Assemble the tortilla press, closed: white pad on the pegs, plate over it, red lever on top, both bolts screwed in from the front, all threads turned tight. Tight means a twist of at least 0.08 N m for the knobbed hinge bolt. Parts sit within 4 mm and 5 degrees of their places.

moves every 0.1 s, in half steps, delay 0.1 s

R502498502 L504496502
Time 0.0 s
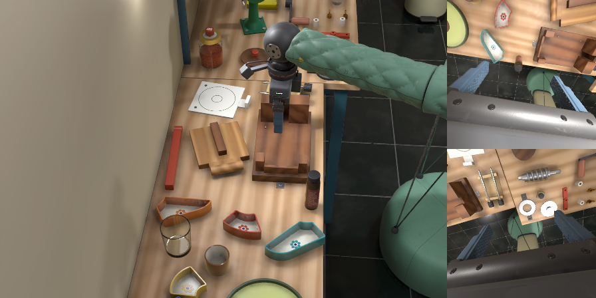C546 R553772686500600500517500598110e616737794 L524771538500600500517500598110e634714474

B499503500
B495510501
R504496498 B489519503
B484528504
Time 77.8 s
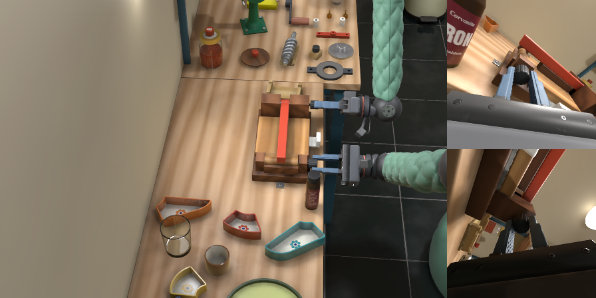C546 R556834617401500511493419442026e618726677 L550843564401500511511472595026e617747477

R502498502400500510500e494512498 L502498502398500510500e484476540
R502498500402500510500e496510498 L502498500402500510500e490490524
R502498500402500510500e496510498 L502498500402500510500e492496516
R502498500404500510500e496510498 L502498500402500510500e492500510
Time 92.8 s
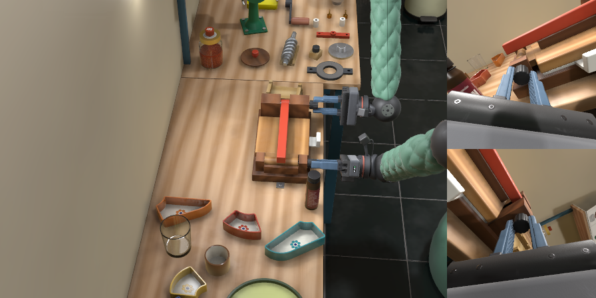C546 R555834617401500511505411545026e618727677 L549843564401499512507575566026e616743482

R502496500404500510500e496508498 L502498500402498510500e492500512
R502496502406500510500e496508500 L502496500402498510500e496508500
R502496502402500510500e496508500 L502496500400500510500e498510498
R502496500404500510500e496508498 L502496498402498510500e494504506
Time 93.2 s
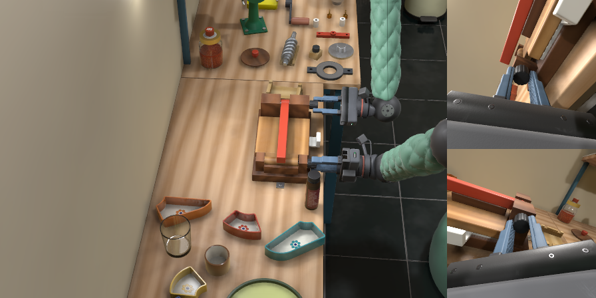C546 R555834617401500511510456589026e618727677 L549843564401500512501600508026e616742483

R502496502404500510500e496508498 L502496500402498510500e496510500
R502496502404500510500e496508500 L502496500402498510500e496512498
R502496502404500510500e496508500 L502496498402498510500e494506506
R502496502404500510500e494508500 L502496500402498510500e492500514
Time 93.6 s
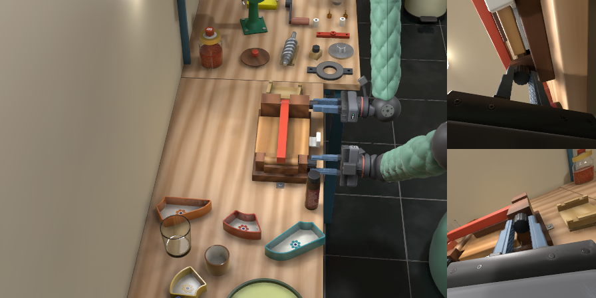C546 R555834617401500512511527596026e618727677 L549844564401500512493579439026e616743482

R502496502404500510500e494508498 L502496500404498510500e494508504
R502496502402500510500e496510498 L502496500400498512500e494510502
R502496502404500510500e496510500 L502496500402498512500e494510504
R502496502404500510500e496510500 L502496500402498510500e496510502
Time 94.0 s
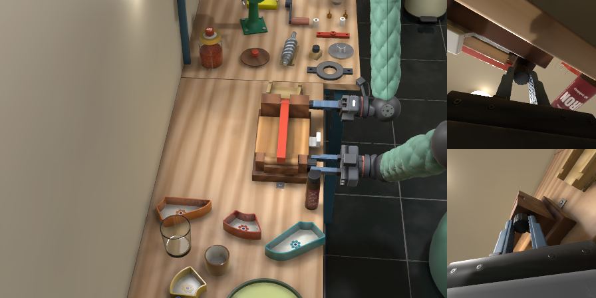C546 R555834617401500512506585553026e618727677 L549844564401500512488516402026e616742483

R502498502402500510500e494510498 L502496500400498512500e494508504
R502498502404500510500e494510498 L502496500402498512500e492504510
R502498502404500510500e494510498 L502496500404498512500e494508506
R502498502402500510500e496510498 L502496500402500512500e494512500
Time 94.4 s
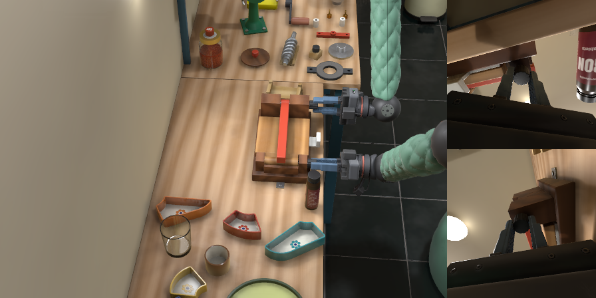C546 R555834617401500511498599484026e618727677 L549844564401500512490446417026e615742483

R502498502406500510500e496510498 L502496500404500512500e492508506
R502498502404500510500e496510498 L502496500402498512500e494512500
R502498502404500510500e496510498 L502496502404500512500e496514498
R502498502404500510500e494510498 L502496500402500512500e490498518
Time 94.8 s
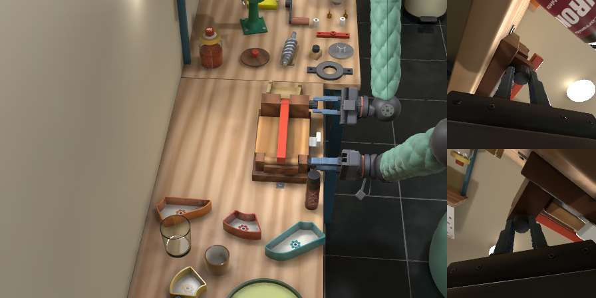C546 R555834617401500511491555417026e618727677 L549843564401500512498401484026e616742483

R502498502400500510500e494510498 L502496502400500512500e482480544
R502498502402500510509e494510498 L502496502400500512510e486488534
R502498502424500508500e496510498 L502496502422500508508e492502514
R502498500460500504500e496510498 L502496500460500504500e496508504
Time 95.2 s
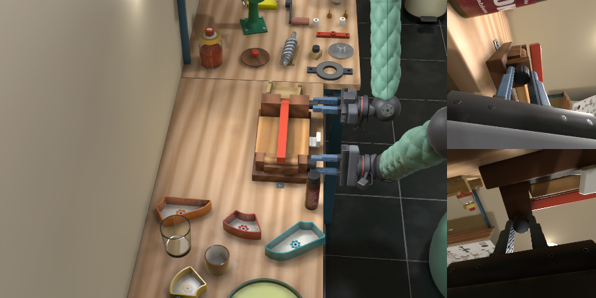C546 R555834617401500511489486402027e618727677 L549843564401500511506416554033e614738488

R502498500484500502500 L502496502484500502500
L502496502496500502500
hold
R504496502500500500500
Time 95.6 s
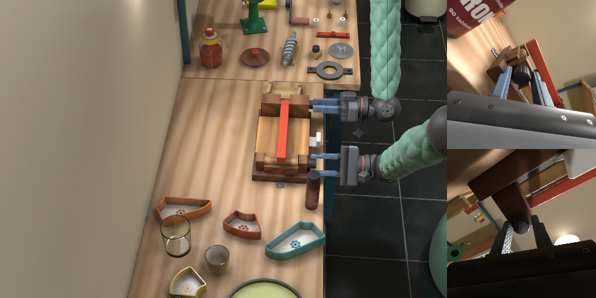C546 R555835617401500511489474404035e618727677 L549843564401500511507423564034e614738489

hold
R502496502
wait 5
L504496502
hold
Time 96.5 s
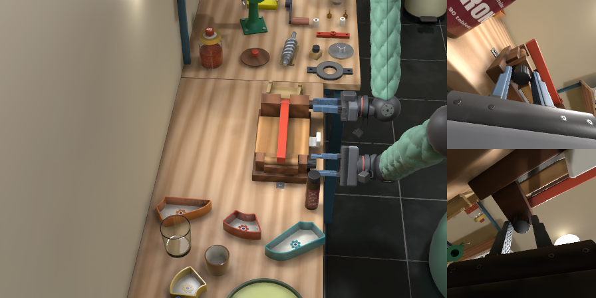C546 R555834617401500511489474404035e618727678 L549843564401500511507423563034e614738489

hold
R502498502542500496500e500496472 L502496502542500496500
R502498502584500492500e506482450 L502496502586500492500
R504496496602500490500e504490462 L502498494606500490500e526584412
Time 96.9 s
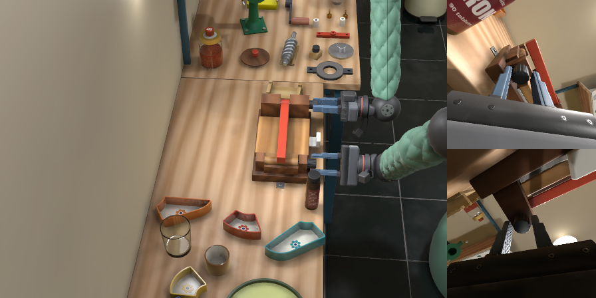C546 R555835617401500511489495401035e619724672 L549843564401500511505411546034e617746479

R502496498602500490500e498502488 L502496496606502490500e512546458
R502498506598500488500e496510502 L502496506602502490500e500516492
R502498508600500488500e494510502 L502496508604500490500e496508502
R502498504598500490500e494512498 L502498504602500490500e496506502
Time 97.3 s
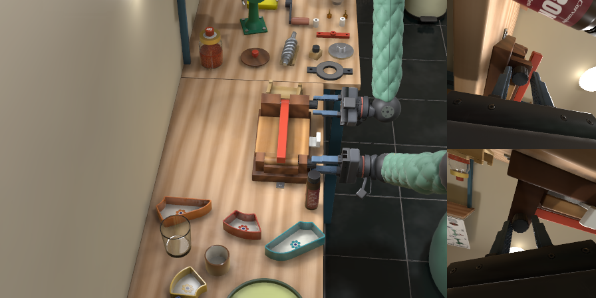C546 R555834617401500511491559420035e620723671 L549843564401500511498402478034e619751473

R502496500602500490500e494510496 L502496498606500490500e496504502
R502498498602500490500e494512498 L502498498604500490500e496506502
R502496500602500490500e494510500 L502496500604500490500e496506504
R502498502600500490500e494510500 L502496502602500490500e494504506
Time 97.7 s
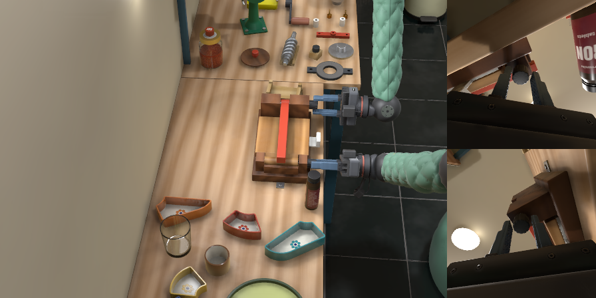C546 R555835617401500511499600492035e620723671 L549843564401500511490455411034e619751473

R502496504600500490500e494510500 L502496504602500490500e494504506
R504496502600500490500e494510500 L502498504604500490500e494506504
R504498502600500490500e494510500 L502498502604500490500e496506504
R502498500600500488500e494510500 L502496500604500490500e496504504
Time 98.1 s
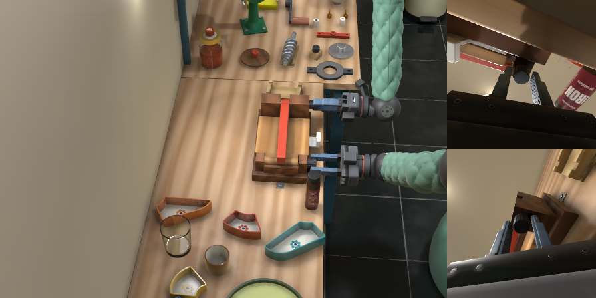C546 R555834617401500511507578562035e620723671 L549843564401500511489531405034e619751473

R502498502602500488500e494510500 L502496500604500488500e498504506
R502496502600500490500e494510500 L502496502602500490500e496504504
R502496502594500490484e494512500 L504496502598500490485e496506504
R502496502566500494500e494510498 L502496502568500494500e496506504
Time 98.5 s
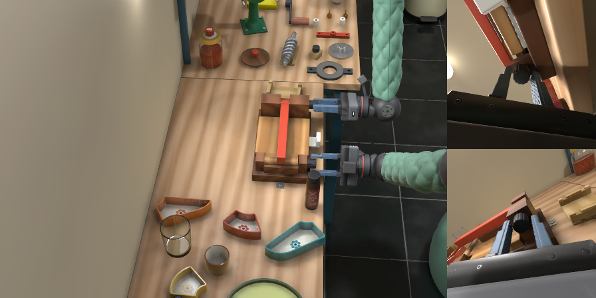C546 R555834617401500511511513599035e620723671 L549843564401500511495589455034e619751473

Re492516508 Le492500510
R502498502468500504500e484534540 L502496502468500504500
R502498502422500508500e484534540 L502496502422500508500
R502498504404500510500e490520516 L500496504402500510500e476456564
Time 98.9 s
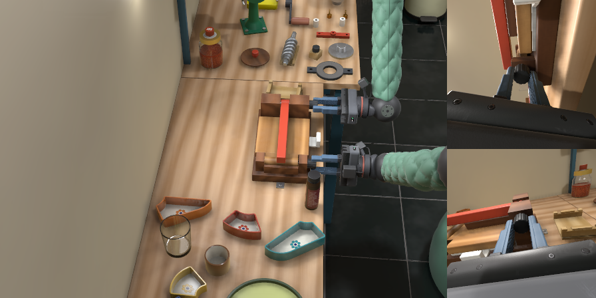C546 R555834617401500511511503599026e619725675 L549843564401500511496593464025e617748476

R502498502402500510490e494512500 L502496502400500510490e492498516
R502498500404500510500e496510498 L502496500402500510500e498512498
R502498500404500510500e496510498 L502496500400500510500e494504508
R502498502402500510500e494510500 L502498500398500510500e496508502
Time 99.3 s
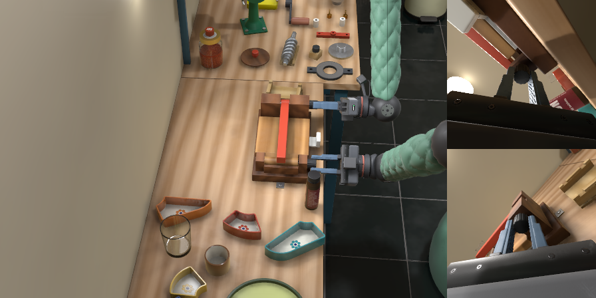C546 R555834617401500511508575566026e619726677 L549843564401500511490537408025e615742483

R502496502402500510500e494512502 L502498500400500510500e496510500
R502498502398500510500e492516506 L502498500396500510500e492500514
R502498502396500512500e494516506 L500498500396500512500e492504506
R502498502400500510500e494514504 L500498500398500512500e494506508
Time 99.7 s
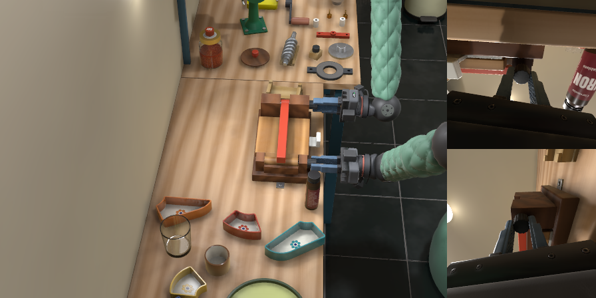C546 R555834617401500511500600502026e618726676 L549843564401500512489466407026e616743482

R502498500398500510500e494514506 L500498498394498512500e490498518
R502498502398502510500e494514504 L502496500394498512500e490496514
R502498502400500510500e494514504 L500496500396500510500e494502508
R502496500398500510500e494516508 L500496498396500510500e494500512
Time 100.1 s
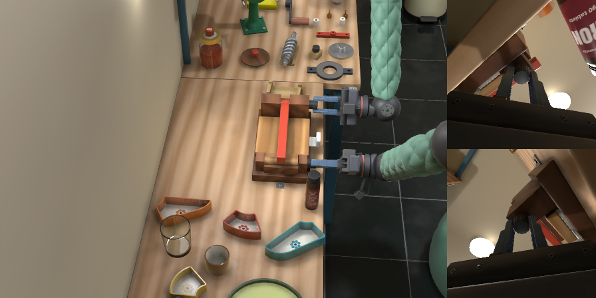C546 R555835617401500511494582443026e619726676 L549843564401500512494416446026e616742483

R502496502400500510500e494514506 L502494500398500512500e492498516
R502496500414500510500e494514506 L502494500410500510500e490496520
R502498502450500506500e492516508 L502494502450500506500
R502498502
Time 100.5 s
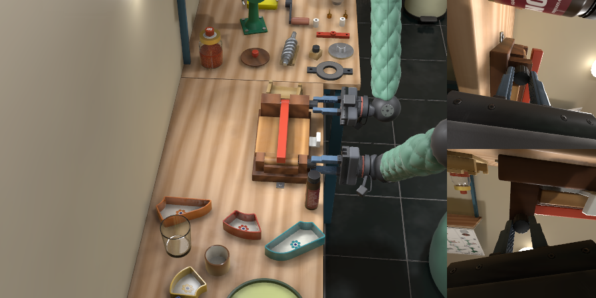C546 R555834617401500511489527404026e619726676 L549843564401500511501401514026e615741484

hold
hold
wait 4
R502498502452500504500e494512500 L502494504450500506500e488490530
R502498502414500508500e494512500 L502494504412500510500e486488532
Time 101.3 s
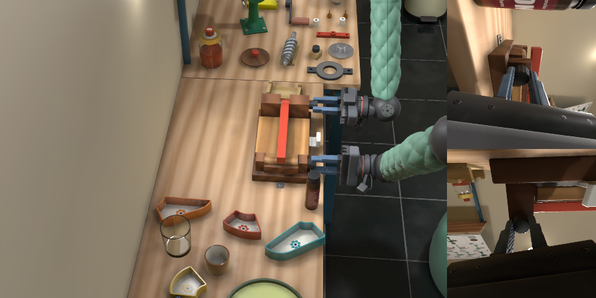C546 R555834617401500511489517402025e618726676 L549843564401500511502403522025e615740486

R502496502432500508500e494512504 L500494502430500508500e490494522
R502496502470500504500 L502494500470500504500
hold
hold
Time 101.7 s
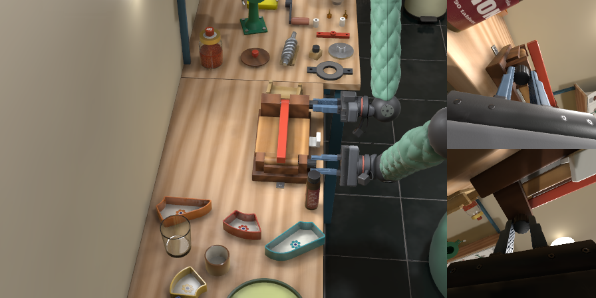C546 R555835617401500511489480403026e618726677 L549843564401500511506418557025e614738488

R502496502496500500516 L502496502498500500517
hold
hold
L502496502
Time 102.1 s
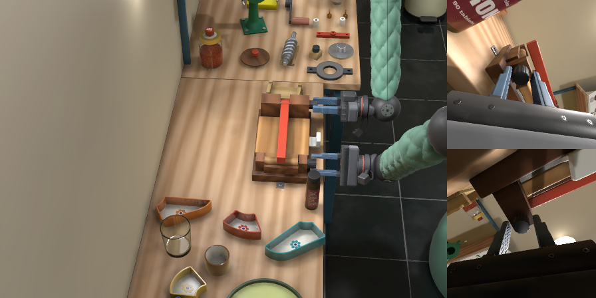C546 R555834617401500511489479403041e618726677 L549843564401500511506418557042e614738488

R504498500
R512498500 L512498500e498520488
R526498498502500500500 L526498498e504532470
R546498496 L548496494e512538454
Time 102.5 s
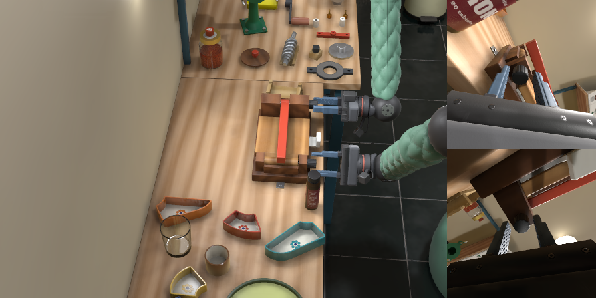C546 R556835617401500511489478403041e618727677 L550843564401500511506419558042e615738487

R566498494502500500500e490522510 L566494494502500500500e512530462
R582496492e490526510 L580496494e506518478
R588496494e492520492 L588496496e504516486
R584496494e492514482 L584498494
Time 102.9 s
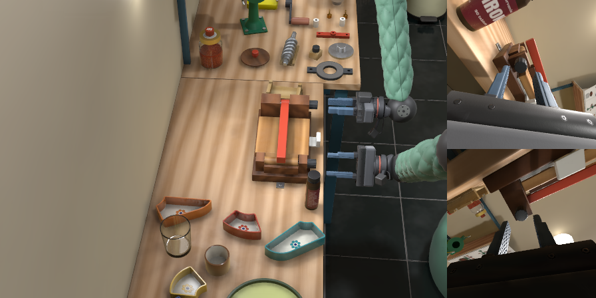C546 R571835615401501511489480403041e617729677 L565843562401501511506418557042e618743478

R574496492e492516480 L574498492
R550498496e494514484 L552498494
R532500498 L532498498
R516498500 L516496502
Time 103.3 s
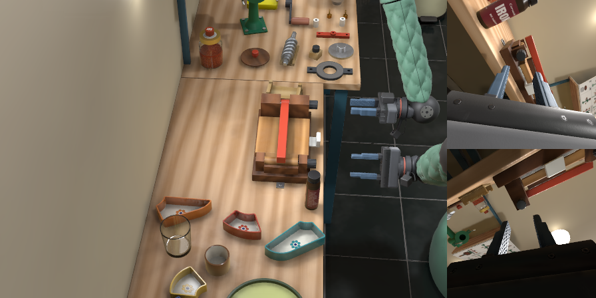C546 R584834614401500511489480403041e617730674 L578843560401501511506418557042e618745476

L506496502
hold
hold
hold
hold
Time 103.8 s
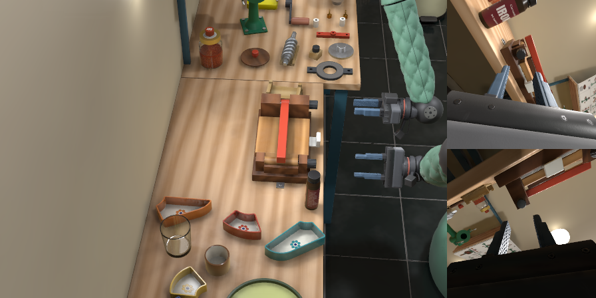C546 R586835613401500511489480403041e616730674 L580843560401500511506418557042e618745476

L502498500
L502500500
hold
hold
hold
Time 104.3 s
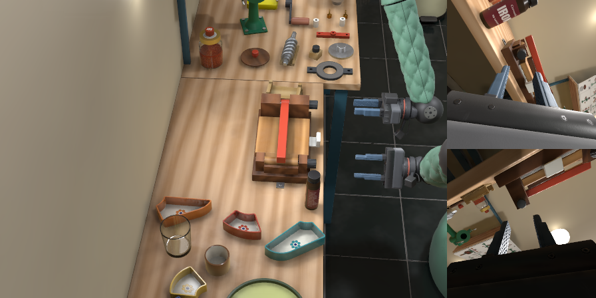C546 R586835613401500511489480403041e616730674 L580843560401500511506418557042e618746476

hold
hold
hold
hold
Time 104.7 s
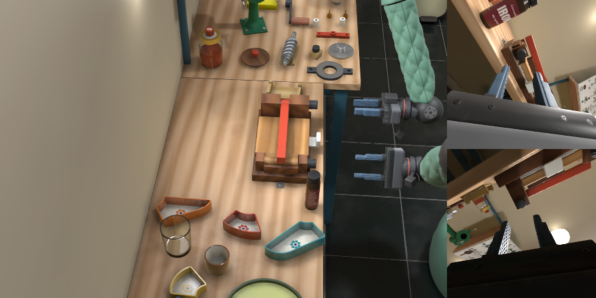C546 R586835613401500511489480403041e616730674 L580843560401500511506418557042e618746476

hold
hold
hold
hold
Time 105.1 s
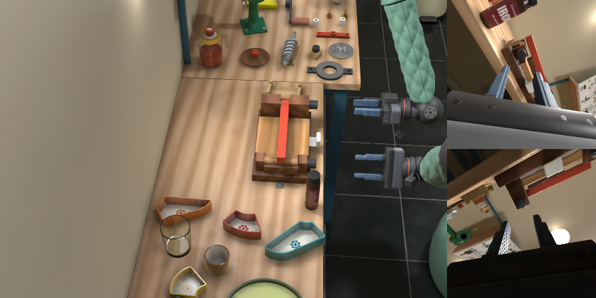C546 R586835613401500511489480403041e616730674 L580843560401500511506418557042e618746476

done
